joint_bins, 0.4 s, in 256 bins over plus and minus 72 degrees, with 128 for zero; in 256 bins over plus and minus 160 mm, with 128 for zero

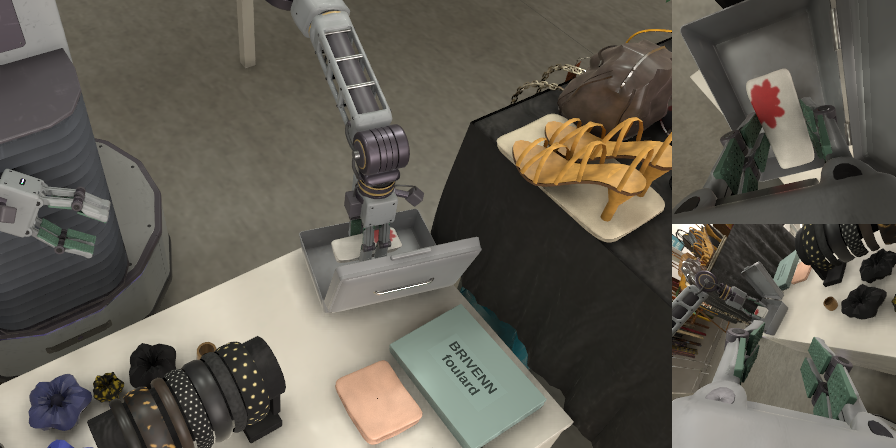R joints 59 48 -96 136 3 -38 130, 393 79 215, 47 76 -45, 6 -54 -84, 60. L joints 51 68 -65 82 -102 76 87, 563 518 90, 1 -1 -100, 96 -27 1, 52. Torso joints 21. Camera 1185 -17 1096, -52 38 -76, 54 84 6

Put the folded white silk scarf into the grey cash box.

128 128 128 128 128 128 128 136 126 126 127 125 127 125 127 115 128
